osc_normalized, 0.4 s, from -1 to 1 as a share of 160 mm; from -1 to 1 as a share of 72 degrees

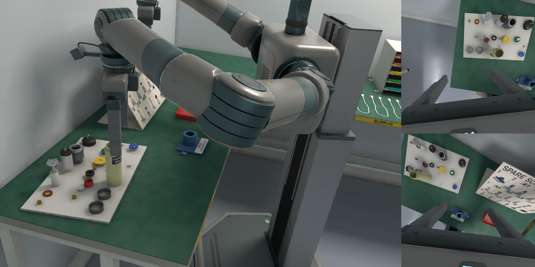R 508 -121 326, 0 0 -100, 0 -100 0, 128. L 544 317 264, 0 0 -100, 0 -100 0, 128. Camera 440 1066 701, -10 -87 -49, -99 7 8

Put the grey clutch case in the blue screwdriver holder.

[-0.002, -0.098, 0.002, 0.000, 0.000, 0.000, -1.00, 0.057, -0.081, -0.039, 0.000, 0.001, 0.006, -0.34]
